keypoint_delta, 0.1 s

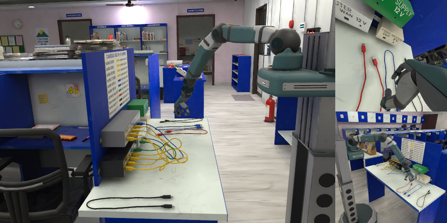R 84 449 1652, 26 96 -9, -73 25 63, 19, tips 17 23 106, 17 70 108, 6 43 75. Base. Camera 546, -1 24 97, 100 3 0

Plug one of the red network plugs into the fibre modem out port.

R486516502428514493447500500t500500499i500498500m500500498 B500500500
